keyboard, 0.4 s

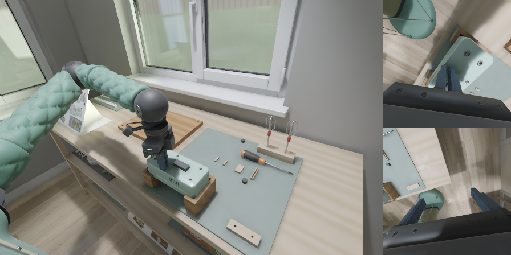R 308 236 127, 0 100 0, 74 0 -67, 110. L -119 416 436, 0 100 -2, 27 1 96, 7. Base. Camera 553, -4 54 84, 100 7 0

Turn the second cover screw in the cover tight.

L> f1 e12 x7
